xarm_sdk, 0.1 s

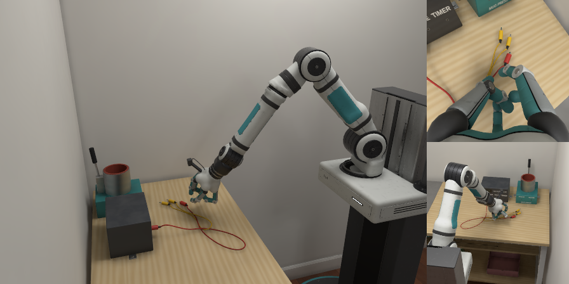R 640 -209 76, 45 -42 -79, -89 -16 -43, 38, tips 0 28 100, 15 -5 146, 16 22 108, -16 21 108, -16 -5 147. Base. Camera 906 969 773, -26 -89 -37, -96 28 -1
arm.set_servo_cartesian([640.0, -208.8, 75.9, -151.4, -26.5, -93.3])
arm.set_gripper_position(207)
arm.move_thumb(0.0, 28.1, 100.1)
arm.move_index(14.9, -4.9, 146.4)
arm.move_middle(16.1, 21.6, 108.4)
arm.move_ring(-16.0, 21.4, 108.3)
arm.move_little(-15.5, -5.0, 147.1)
base.move(0.0, 0.0, 0.0)

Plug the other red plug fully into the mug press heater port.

arm.set_servo_cartesian([634.1, -217.4, 72.7, -148.0, -16.6, -110.1])
arm.move_thumb(0.0, 27.9, 99.5)
arm.move_index(15.0, -5.0, 146.4)
arm.move_middle(16.0, 21.9, 108.8)
arm.move_ring(-16.0, 21.6, 108.8)
arm.move_little(-15.2, -4.8, 146.9)
base.move(-0.1, 0.0, 0.0)
